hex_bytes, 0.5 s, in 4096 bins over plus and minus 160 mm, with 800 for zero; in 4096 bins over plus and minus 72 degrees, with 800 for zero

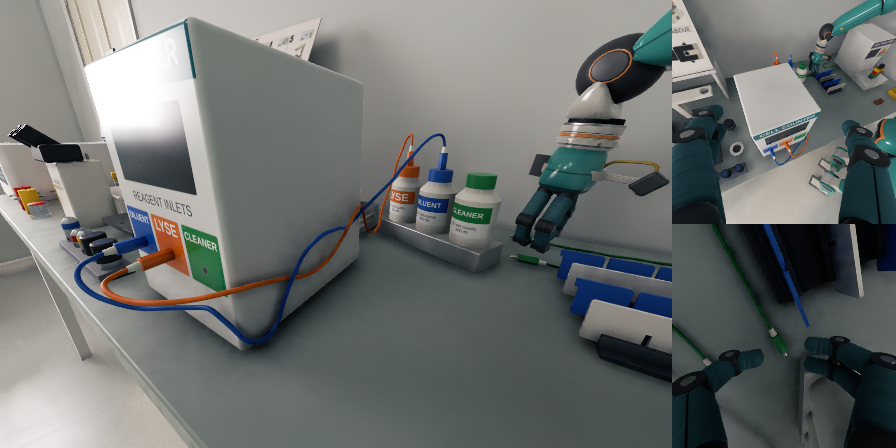R 318 159 350, -7 99 7, -83 -2 -56, 39, tips 0 -29 129, 12 28 131, -12 28 131. L -246 -216 201, 69 58 43, 53 0 -85, 126, tips 0 75 145, 12 -74 147, -12 -74 147. Base. Camera 198, 0 33 94, 100 0 0

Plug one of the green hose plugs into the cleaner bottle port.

8017F884A8207FB7D6B378008008008007F28018007F2801800800800800800800000800800800800800800800800800800800800
